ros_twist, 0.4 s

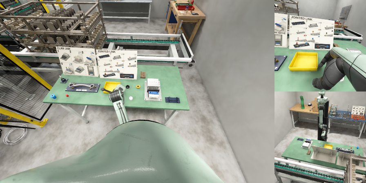R 544 268 972, 12 44 -89, 95 -30 -2, 31, tips 20 20 149, 20 87 150, 8 53 89, -13 48 79. Base. Camera 101 10 1674, 57 8 -82, 14 -99 0

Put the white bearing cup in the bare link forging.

twist: {linear: {x: -0.024, y: -0.227, z: -0.002}, angular: {x: 0.07, y: -0.06, z: -0.55}}
gripper: {position: 0.026}
thumb: {thumb_x: 0.002, thumb_y: 0.003, thumb_z: -0.002}
index: {index_x: -0.002, index_y: 0.000, index_z: -0.001}
middle: {middle_x: 0.001, middle_y: 0.001, middle_z: 0.002}
ring: {ring_x: 0.000, ring_y: 0.000, ring_z: 0.002}
cmd_vel: {linear: {x: 0.000, y: 0.000}, angular: {z: 0.000}}
